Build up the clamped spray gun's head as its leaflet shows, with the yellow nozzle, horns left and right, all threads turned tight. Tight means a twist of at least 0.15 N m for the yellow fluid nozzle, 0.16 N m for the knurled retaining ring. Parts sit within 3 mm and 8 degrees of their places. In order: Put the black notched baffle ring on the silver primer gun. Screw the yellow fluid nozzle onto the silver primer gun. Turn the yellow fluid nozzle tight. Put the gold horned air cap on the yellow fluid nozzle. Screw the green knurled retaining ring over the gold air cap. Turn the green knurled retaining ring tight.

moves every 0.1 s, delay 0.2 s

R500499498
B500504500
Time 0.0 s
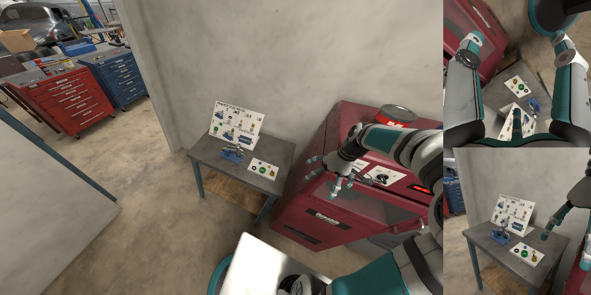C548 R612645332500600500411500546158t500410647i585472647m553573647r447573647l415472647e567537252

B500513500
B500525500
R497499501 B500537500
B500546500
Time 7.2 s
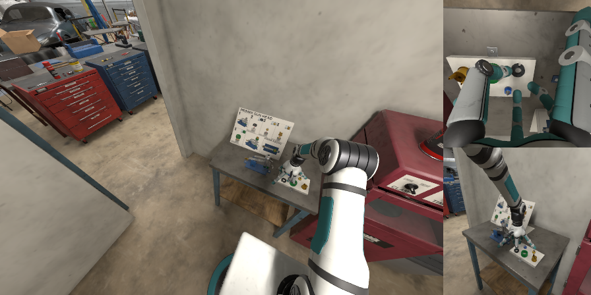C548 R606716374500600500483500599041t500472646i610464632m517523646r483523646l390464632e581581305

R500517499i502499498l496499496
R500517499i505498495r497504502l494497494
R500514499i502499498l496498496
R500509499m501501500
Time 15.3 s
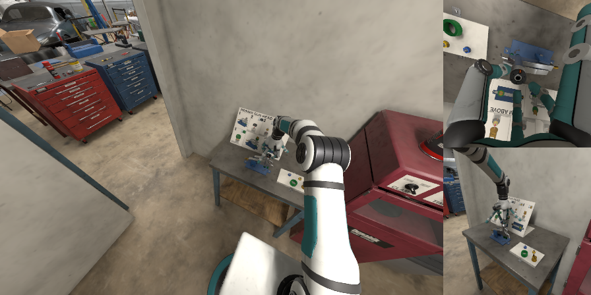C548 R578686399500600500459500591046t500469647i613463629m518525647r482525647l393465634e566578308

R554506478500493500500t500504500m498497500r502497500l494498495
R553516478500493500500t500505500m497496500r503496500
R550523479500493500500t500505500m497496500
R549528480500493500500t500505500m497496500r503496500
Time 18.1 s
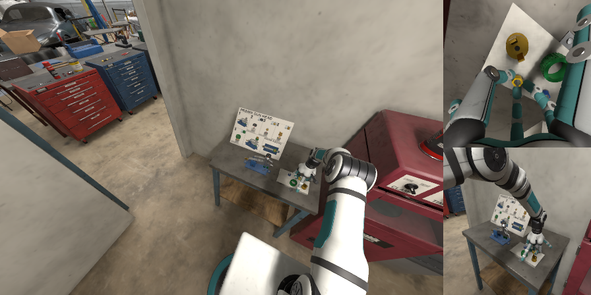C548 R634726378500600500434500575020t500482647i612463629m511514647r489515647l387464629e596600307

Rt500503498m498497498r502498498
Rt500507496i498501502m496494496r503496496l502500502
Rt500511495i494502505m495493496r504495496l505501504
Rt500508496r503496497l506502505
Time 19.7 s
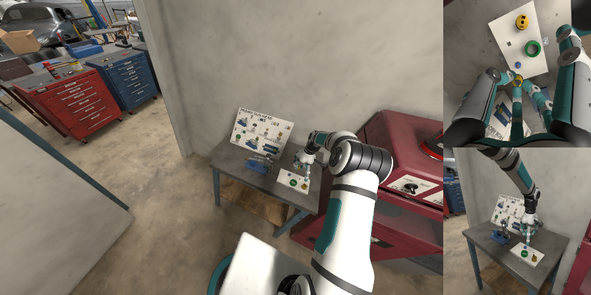C548 R618694384500600501400500507014t500484647i592470644m509512647r492511646l408470644e583577302

R455471516499457501500
R452478517500457500500
R451486518500458500500
R454494516500462500500
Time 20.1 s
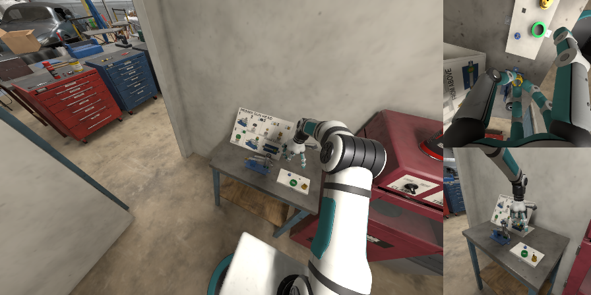C548 R601682390500600500412500452014t500484647i590471645m509512647r492511647l410471645e576573302

R460500514500467501500
R472505510500475501500
R483508505500482500500
R493505501501491500500
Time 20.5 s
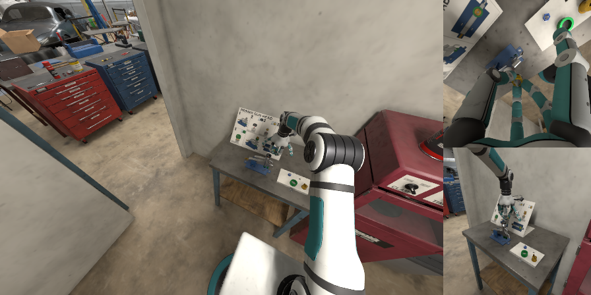C548 R582679398500600500452500412014t500484647i590471645m509512647r492511647l411471645e567575305

R498500499t500508496i499500500m496492495r503495497
Rt500507497m497493496r503496498
R501498499500500501500i501500499
R500499499r503497498l499500499
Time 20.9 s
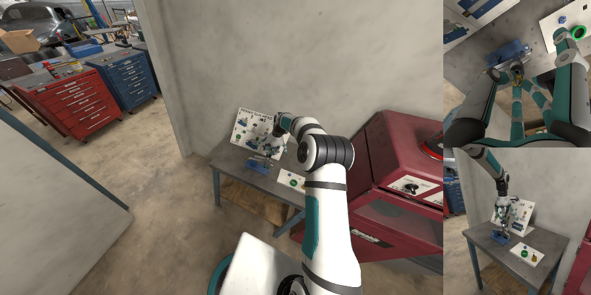C548 R577682399500600500467500405014t500484647i589471645m509512647r492511647l411471645e565576307

Rt500508496
hold
hold
R500500498
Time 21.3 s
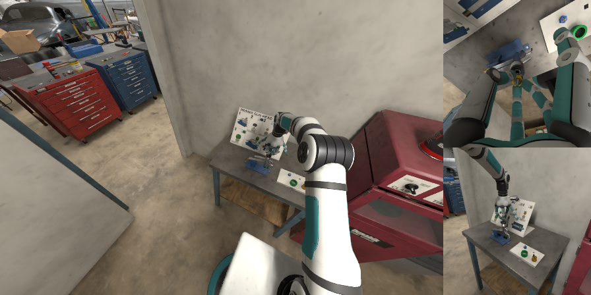C548 R577682400500600500467500405014t500484647i590471645m509512647r492511647l410471645e565577307

R500502498
R500505498
R500507498
R500506498
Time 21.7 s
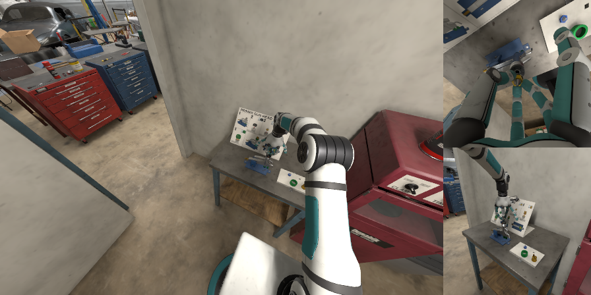C548 R577683399500600500467500405014t500484647i590471644m509512647r492511647l410471644e565577307

R500505498
R501503498
R501503499
R501502499
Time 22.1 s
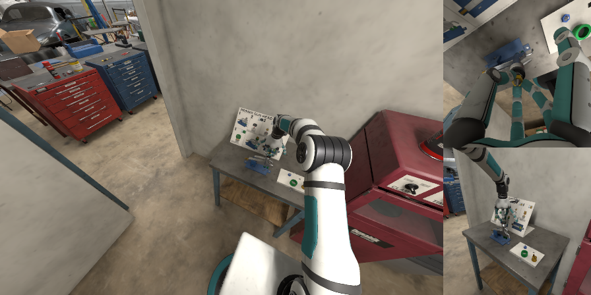C548 R576686399500600500467500405014t500484647i590471644m509512647r492511647l410471644e565578308

R500502498
hold
R500500498500500499500r502496497
Rt501509495m496492496r502495497
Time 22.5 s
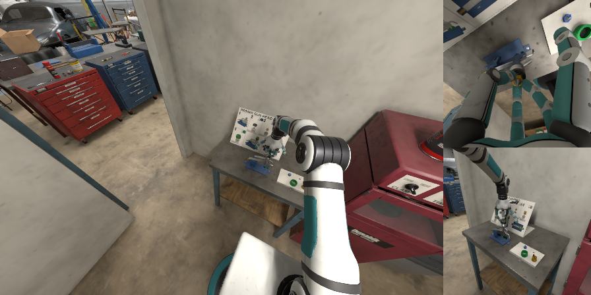C548 R576687399500600500467500405014t500484647i590471644m509512647r492511647l410471644e565579308

Rt501510494i499500501m496491495r503495497l501500501
R501500498500502501500
R501500498500508501500r503495497
R501499498500517500500
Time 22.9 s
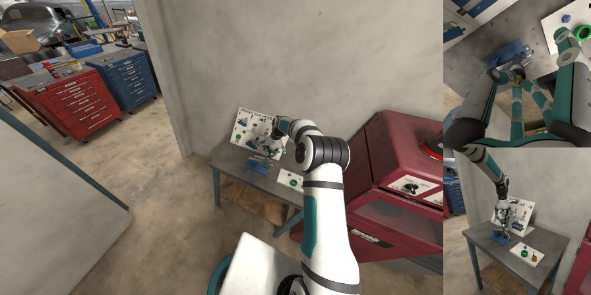C548 R576687399501600500467500405014t500484647i590471644m509512647r492511646l410471644e565579308

R501499498500532500500
R500499498500546500500
R501499498500552500500
R501499498500553500500
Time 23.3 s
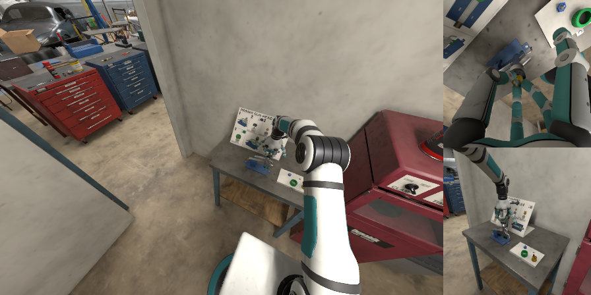C548 R577687399500600500443500418014t500484647i589471645m509512647r492511646l410471645e565579308

R500499498500553500500
R500499497500553500500
R500499497500554500500
R500499497500554500500
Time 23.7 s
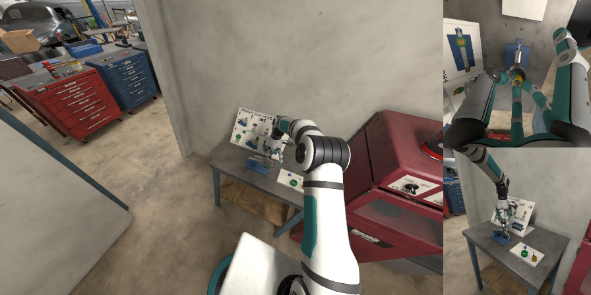C548 R577687399500600500402500482014t500484647i589471645m509512647r491511646l411471645e565579308

R500499497500553500500
R500499497500553500500
R500499497500553501500
R500499497500553501500
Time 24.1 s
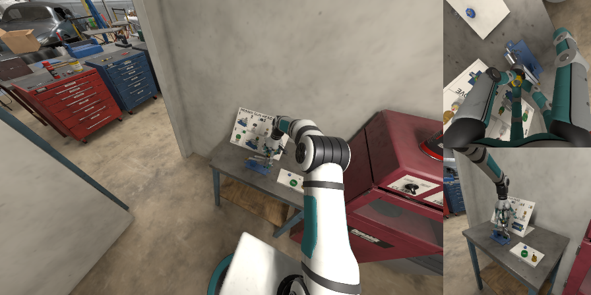C548 R577687399500600500419500558014t500484647i589471645m508512647r491511647l411471645e565579308

R500499497500553500500
R499499497500553500500
R499499498500553500500
R499499498500553501500
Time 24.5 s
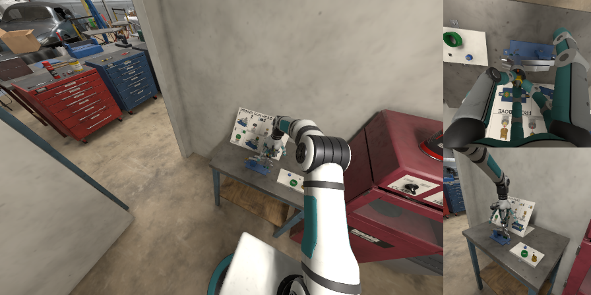C548 R577687399500600500484500599014t500485646i589471645m509513647r491512647l411471645e565579308

R499499498500553501500
R499499498500554500500
R499499498500554500500
R499499498500553500500
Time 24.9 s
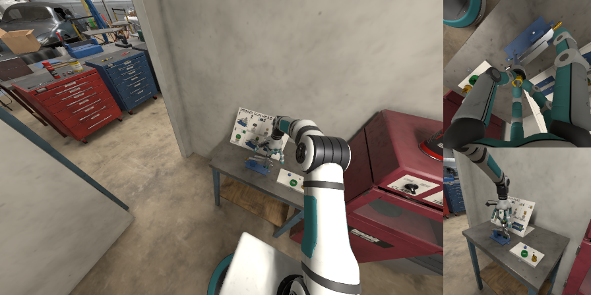C548 R577687399500600500567500574014t500485646i589471645m509512647r491512647l411471645e565579308

R499499498500553501500
R499499499501553500500
R499499499501553500500
R499499499500553500500
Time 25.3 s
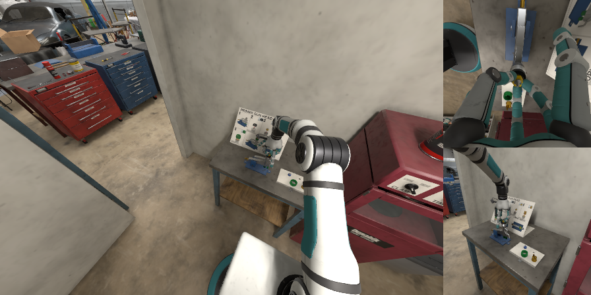C548 R577687399500600500599500513014t500485646i589471645m510512647r492512646l411471645e565579308

R500499499500553501500
R500499499501553501500
R500498499501553500500t501509495m494490494
R500499499500551500500t501507497m496493496r502495498
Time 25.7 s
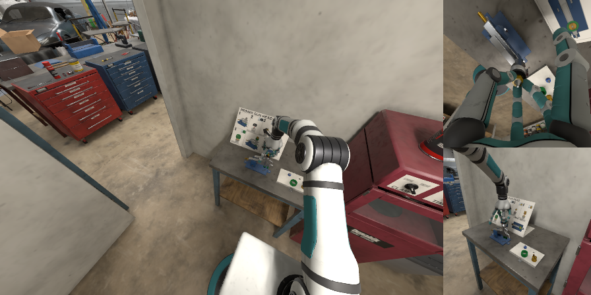C548 R577687399500600500579500438014t500485646i589471645m510512647r492512646l411471645e565579308

R500499499500539500500t500502499m498498499r501499499
R501499498500524500500t500499500m500501500r500501500
R501499498500504500500r499501500
R501499499500486500500t500500499m501501500r499501500
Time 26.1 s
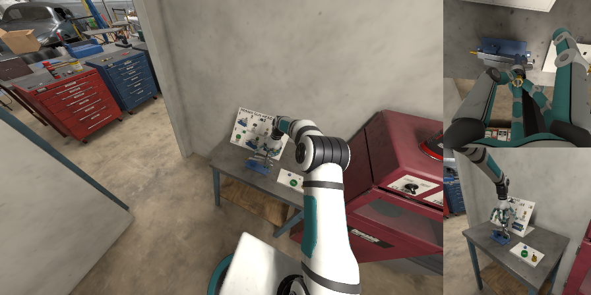C548 R576687399500600500515500401015t500484647i589471645m510512647r492512647l411471645e565579308

R501499499500468500500t500500499m501501500r499501500
R500499498500454500500t500497500m502502500r498503500
R500499498500448500500t500494500i508498496m505505499r495506500l492497496
R500498499500447500500i513496492m504505499l487496492
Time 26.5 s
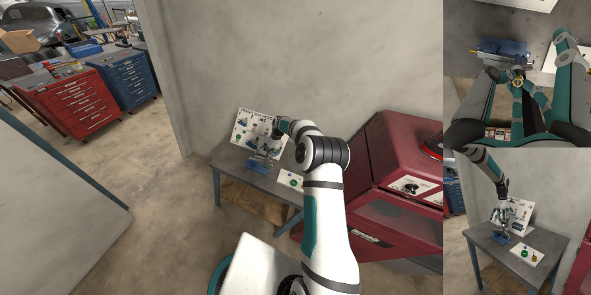C548 R577687399500600500535500406018t500483646i589471645m511514648r491513647l411471645e565579308

R501498499500447500500t500497500i516495489m502504499r497504500l487496492
R501499498500447500500i515495489m500501500l487496491
R501499498500447500500i511496492m499500500l489496492
R500499499500447500500i508497494l491497493
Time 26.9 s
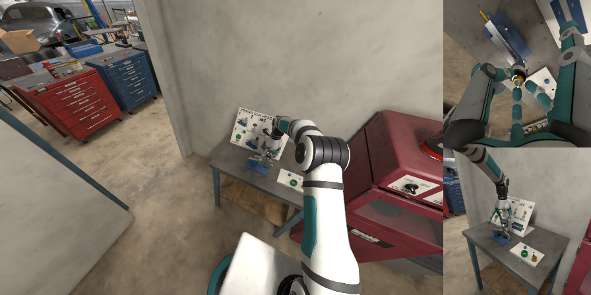C548 R576687399501600500591499459030t500477646i600468639m514519646r487518647l400468639e565579308

R500498499500447501500l494498495
R500499498500447500500
R501499498500447500500i501500499
R500499499500447500500
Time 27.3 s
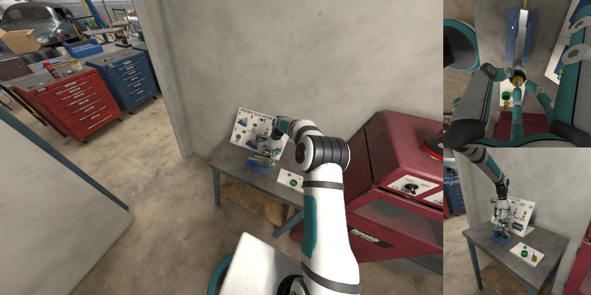C548 R577687399500600500589500545030t500477646i612463630m514519646r487519646l388464630e565579308

R501498499500447500500
R500499498500447500500
R500499498500447500500
R500499499500446500500i502499498
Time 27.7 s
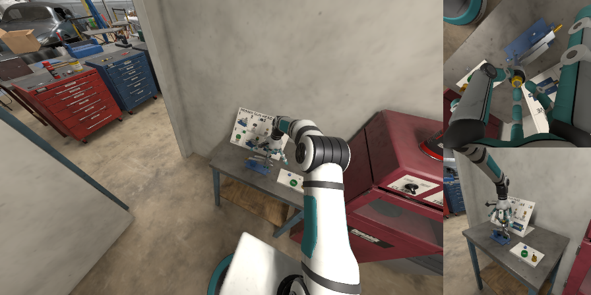C548 R577687399500600500539500592030t500477646i611464631m514519646r487519646l388463630e565579308

R501498499500446500500
R501499498500447500500
R501499498500447500500i501500499
R500499498500447500500
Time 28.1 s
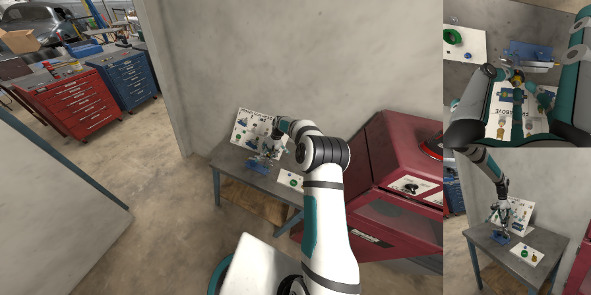C548 R576687399500600500461500592030t500477646i612463630m514519646r487519647l388463630e565579308

R500499499500447500500
R500499499500447500500
R500499498501447500500
R500499498501447500500i502499498
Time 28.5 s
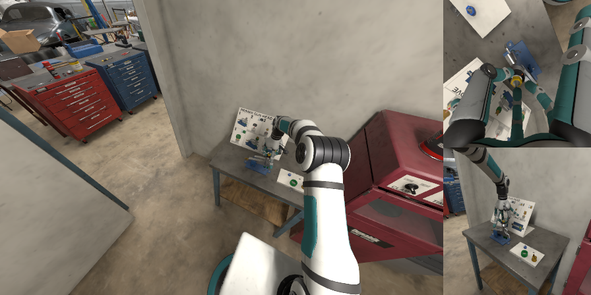C548 R577687399500600500407500537030t500477646i612464630m514519646r487519647l388463630e565579308

R501498498500447499500
R501498499500447499500
R500499499500447500500i501500499
R500499498500449500500t500501500m499499500r501499500
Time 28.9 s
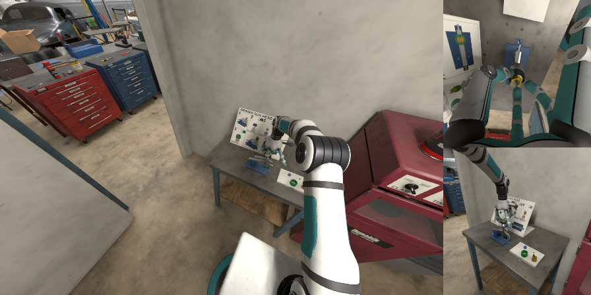C548 R577687399500600500409500459030t500477646i612464630m514519646r487519647l388463630e565579308

R501498498500461500500t500505500m497496500r503496500
R502497499500476500500
R502498499500489500500t500505500m497496500r503496500
Rt500505500m497496500r503496500
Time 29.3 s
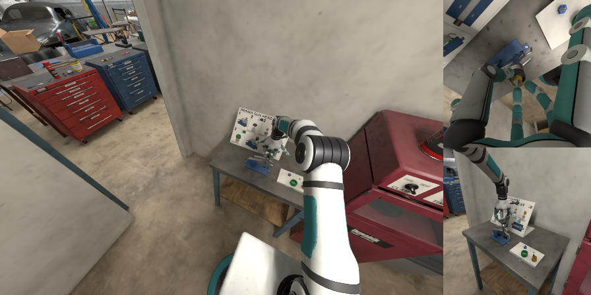C548 R576687399500600500458500409028t500478646i612464630m513518647r487518647l388463630e565579308

Rt500505500m497496500r503496500
Rt500505500m497496500r503495500
Rt500501499m499499499r501498499
R500499498500507500500t500504497i501500499m498497497r502496497
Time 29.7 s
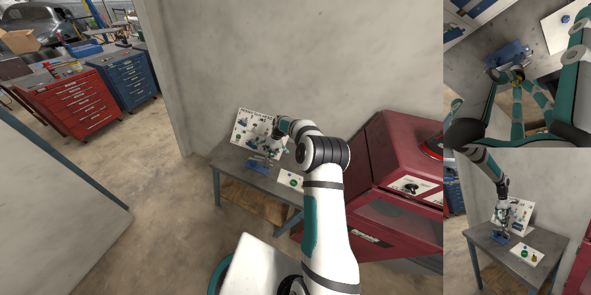C548 R577687399501600500467500406017t500484647i611464631m510513647r490514647l388463630e565579308

R501499498500517500500t500508495i498500502m496495496r504494495l503501503
R501499499501533500500t500510495i495501505m495494496r505493495l507502506
R501499499501546500500i493502506l507502506
R500498498500552501500i492503506r504492496l507502506
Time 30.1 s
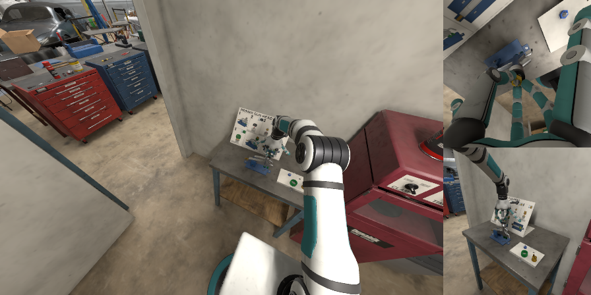C548 R577687399501600500451500413015t500485646i610464632m509512646r491514647l389464631e565579308

R500498498500553501500i494502505l506502505
R501498499500553500500l506502505
R500498499500553500500i495502503
R500498499500554500500i497501502
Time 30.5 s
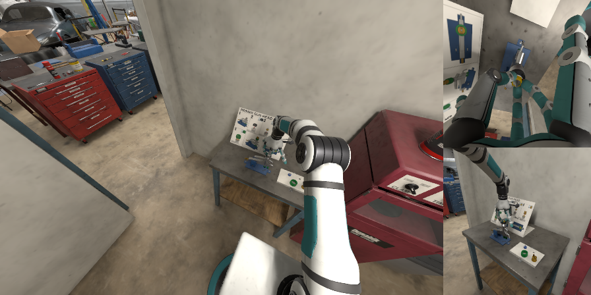C548 R577687399500600500407500463015t500485646i602467638m509512646r491514647l396466637e565579308

R501498499500554500500
R501498498500553500500i497501502
R501498498500553500500
R501498498500553500500
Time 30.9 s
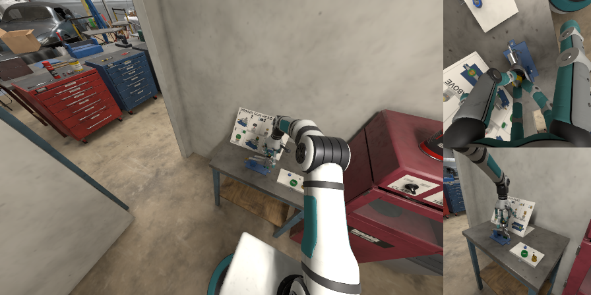C548 R577687399500600500413500550015t500485646i599468641m510512646r491514647l400467640e565579308

R501498498500553500500
R501498498500553500500
R501498498500553500500
R501498498500553500500
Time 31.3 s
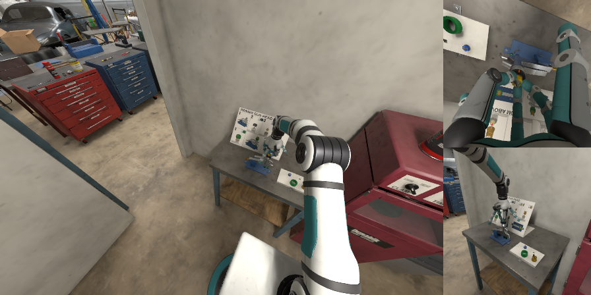C548 R577687399500600500465500594015t500485646i596469643m509512646r491514647l400467640e565579308

R501498498501554500500m494495496r504491495
R501498498501554500500
R501498498500553500500
R501498498500553500500
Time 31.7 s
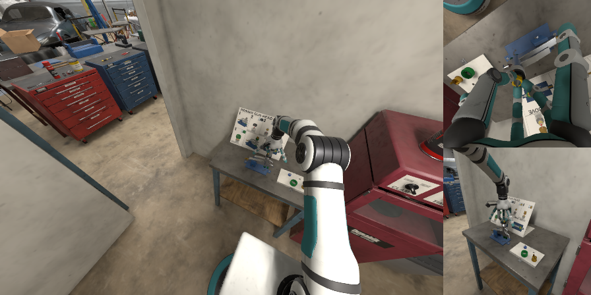C548 R577687399500600500543500590015t500485647i596469643m510512646r491514647l400467640e565579308

R501498498500553500500
R501498498500553500500
R501498498500553500500
R501498498500553500500
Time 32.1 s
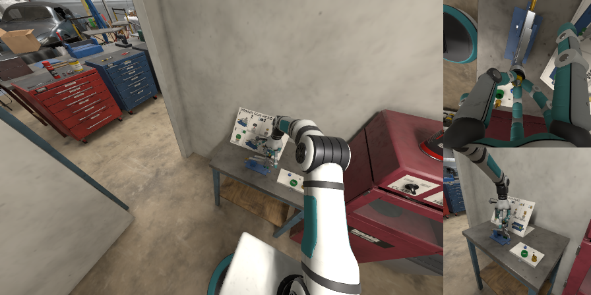C548 R577687399500600500595500532015t500485647i596469643m510512646r491514647l400467640e565579308

R501498498501553500500
R500498498501553500500
R500498498500554500500
R500498498500554500500
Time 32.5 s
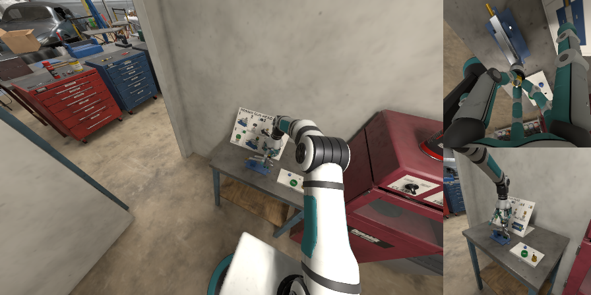C548 R577687399500600500589500455015t500485647i596469643m509512646r491513647l400467640e565579308

R500498498500551500500t500506497m495497498r503494497
R500498498500538500500t500502499m499499499r501498499
R500498498500523500500t500499500m501500500r500501500
R500498498500504500500m501501500
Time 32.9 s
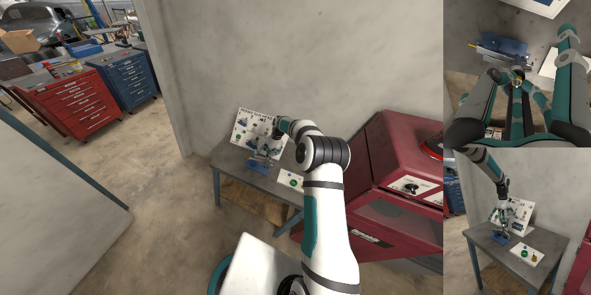C548 R577687399500600500531500405015t500485647i596469643m509512646r491513647l400467640e565579308

R500498498500487500500t500499500r499501500
R501499499500468500500m500501500
R501499499500454500500t500497500m501503500r498502500
R501499498500448500500t500493499i506498496m503505500r496504500l496499497
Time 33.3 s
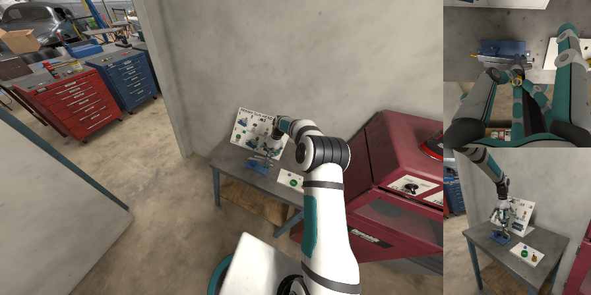C548 R577687399500600500521500402018t500483647i596469643m510513647r490515647l400467640e565579308

R500499498500447500500t500493499i509497493l493498495
R500499498500447500500t500496500i510497493l490497492
R500499498500447500500i510497492r499501500l491497492
R501499499500447501500t500501500i509497492
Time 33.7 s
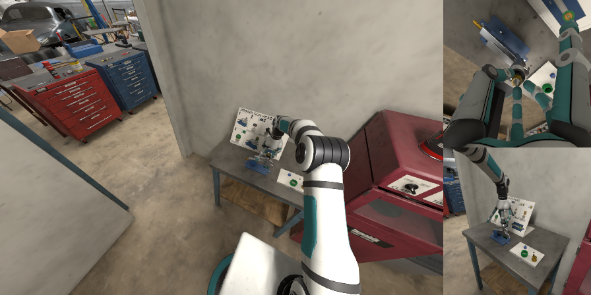C548 R577687399501600500581499441028t500477647i600468640m512517646r487518647l397467638e565579308

R501498499500447501500i507498494
R501498498500447500500i505498496l496499496
R500499498500446500500l496499496
R500499499500446500500
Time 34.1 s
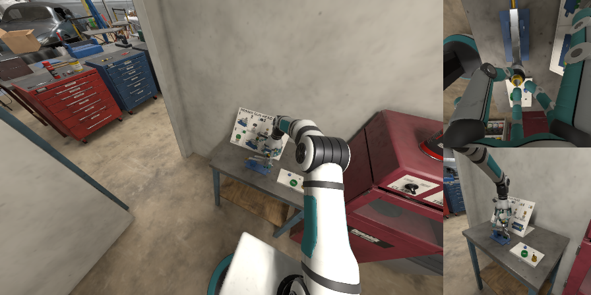C548 R577687400500600500599500517030t500477647i610464631m513518647r486519647l391465633e565579308

R500499499500447500500
R500499498500447500500
R501499498500447500500
R501498499500447500500
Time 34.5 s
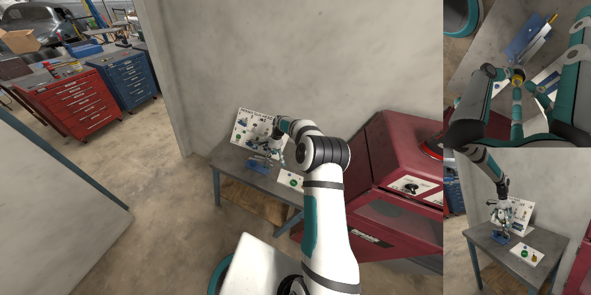C548 R577687400500600500556500583030t500477647i612464630m513518647r486519647l391465633e565579308

R501498499500447500500
R500499498500447500500
R500499498500447500500
R500499498500447500500
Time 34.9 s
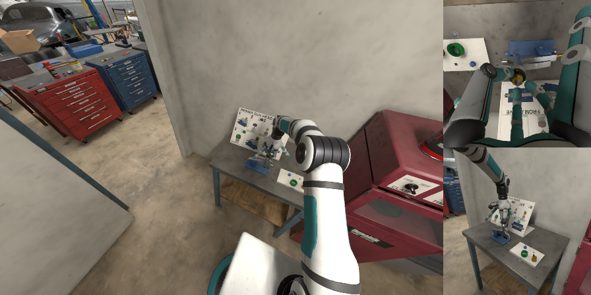C548 R577687400500600500480500598030t500477647i612464630m513518647r486519647l391465633e565579308

R500499499500447500500
R500499499500447500500
R501498498500447500500
R501499498500447500500
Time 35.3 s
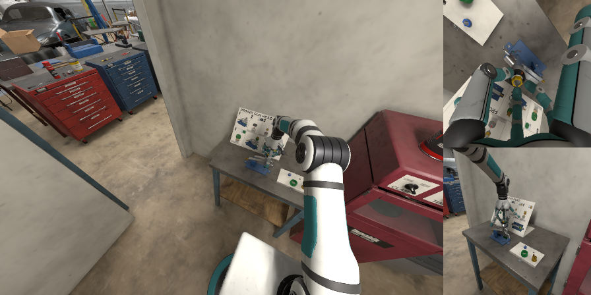C548 R577687400500600500411500546030t500477647i612464630m513518647r486519647l391465633e565579308

R501499498500447500500
R500499499500447500500
R500498499501447500500
R500499498501447500500
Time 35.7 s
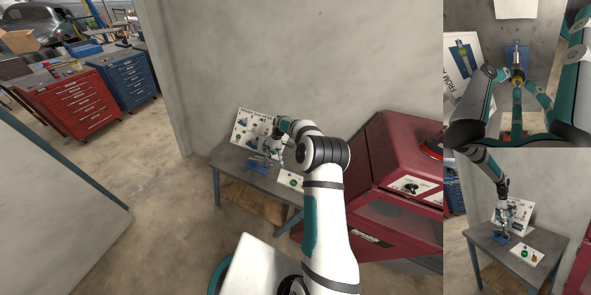C548 R577687399500600500402500478030t500477647i612464630m513518647r486519647l391465633e565579308

R501499498500449500500t500502500m499499500r502498500
R501499499500461500500t500505500m497496500r503495500
R500499499500476500500r503495500
R500499498500488500500t500505500m497496500r504495500
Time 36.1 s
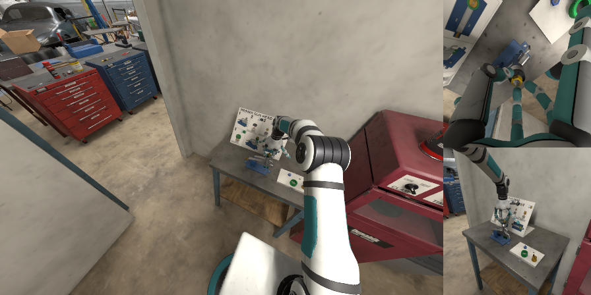C548 R577687399500600500447500415029t500477647i612464630m513518647r487518647l391465633e565579308

Rt500505500m497496500r504495500
Rt500505500m497496500r504495499
Rt500500499m497495500r501498499
R501499498500502500500t500503498m498498498r502497498
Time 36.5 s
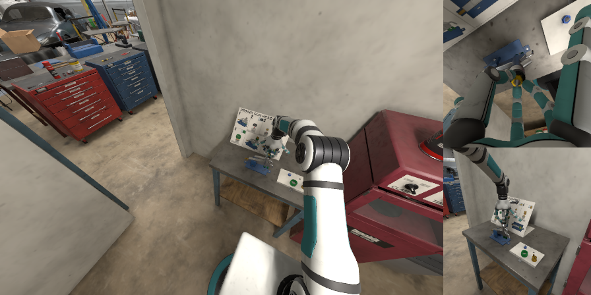C548 R577687400500600500468500405018t500483647i612464630m510514647r490513647l391465633e565579308

R501500498500508500500t500506496i499500500m497496496r504494496l498499498
R501499499500517500500t500510496i496501504m496495496r506493496l501500501
R500499499501533500500t500508496i493502506m497496497r505494496l504501503
R501499499501546500500i494502505l505502504
